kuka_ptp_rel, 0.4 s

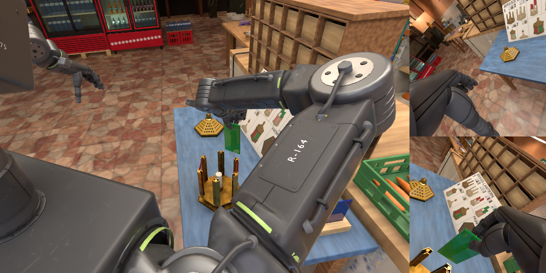R joints 117 29 -118 108 61 -74 101, 572 -100 282, 15 -5 -99, 95 -26 16, 0, tips 12 31 104, 20 43 105, 5 44 105, -8 35 47, -18 35 43. L joints -10 114 24 115 96 -61 38, 478 339 386, 0 0 -100, -100 0 0, 81, tips 13 10 103, 18 -89 104, 3 -90 105, -11 -90 102, -24 -88 86. Torso joints 772. Base. Camera 0 -252 683, 73 32 -60, 36 -93 -6

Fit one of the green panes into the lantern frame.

R: PTP_REL {A1 1.93, A2 -2.15, A3 -2.77, A4 -0.67, A5 1.95, A6 1.62, A7 1.91}
L: PTP_REL {A1 0.01, A2 -0.06, A3 -0.01, A4 -0.10, A5 0.05, A6 -0.02, A7 -0.14}
